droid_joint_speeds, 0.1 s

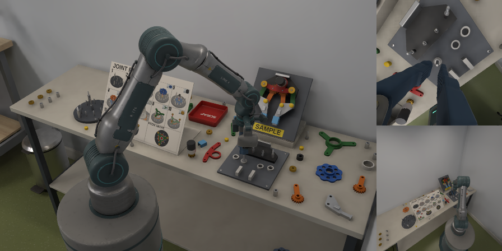R joints 25 27 108 0 44 -156, 498 -216 925, 0 0 -100, -76 -66 0, 17. Torso joints 143. Base. Camera -491 -879 1911, 58 56 -59, 67 -75 -5

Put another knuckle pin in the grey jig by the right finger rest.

[-0.16, -0.37, 0.49, 0.00, -0.13, 0.59, 0.79, 0.000, 0.000, 0.000, 0.00]
